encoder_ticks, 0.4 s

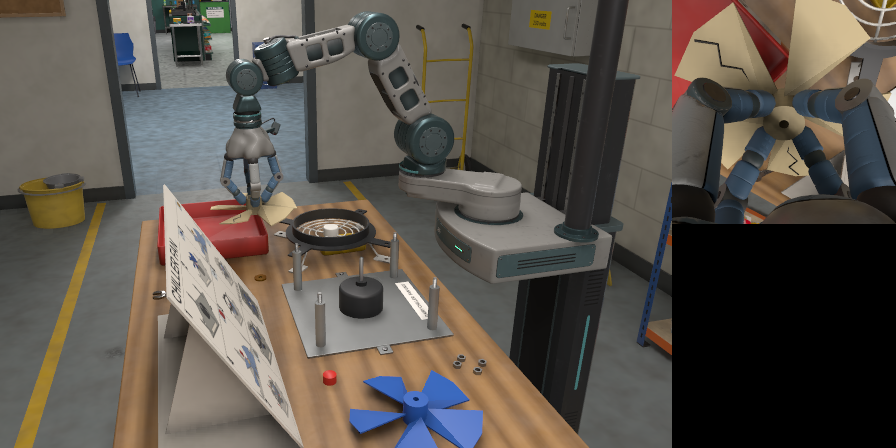R joints 40 -41 22 90 -1 69 -88, 595 -92 152, -1 1 -100, 0 100 1, 29, tips 0 -24 156, 24 0 157, 0 24 157, -24 0 157. Torso joints 596. Base. Camera 723 1159 597, -23 -90 -38, -97 25 -1
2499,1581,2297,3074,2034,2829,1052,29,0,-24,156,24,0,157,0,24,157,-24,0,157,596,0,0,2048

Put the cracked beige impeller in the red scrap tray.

2492,1729,2485,2839,2045,2870,903,14,0,5,140,-19,0,126,0,-18,127,18,0,128,596,0,0,2048
